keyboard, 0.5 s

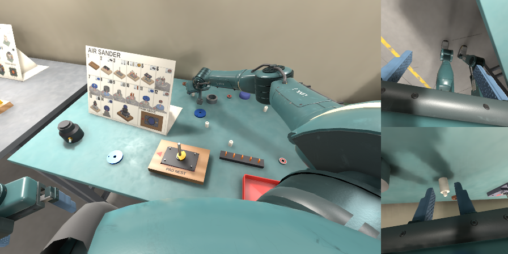R 17 502 710, -19 77 61, -96 0 -29, 36. L -318 376 71, 0 100 -1, 87 0 50, 110. Base. Head -30 48. Camera 530, 0 74 67, 100 0 0

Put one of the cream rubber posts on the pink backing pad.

R> a1 f1 w1 x36
